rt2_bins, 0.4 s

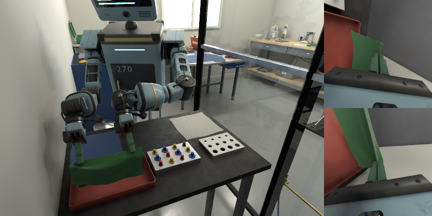R 721 -38 182, 70 35 -63, 56 28 78, 2. L 645 123 181, 69 37 -62, 55 29 78, 2. Base. Camera 1182 301 629, -89 -11 -45, -11 99 -2

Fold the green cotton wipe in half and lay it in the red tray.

0 153 141 128 137 113 127 248 153 141 127 137 114 127 248 128 128 128
